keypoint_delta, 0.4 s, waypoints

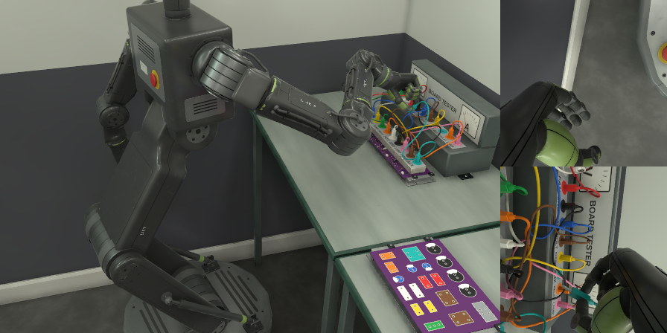R 475 699 1343, 58 67 -46, 64 -2 77, 1, tips 18 35 106, 18 57 108, 7 45 62, -10 43 55, -22 42 50. L -485 1229 1415, -44 65 -62, -6 -71 -71, 36, tips 15 -21 124, 21 -72 126, 4 -73 125, -12 -73 122, -27 -75 109. Base. Camera 1668, 0 55 83, 100 1 0

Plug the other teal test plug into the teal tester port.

R562535513536443483529444477t501510495i502491494m500499501r500500500l500500500 L500500500500498497500504503t500500500i500500500m500499500r500500500l500499500 B500500500
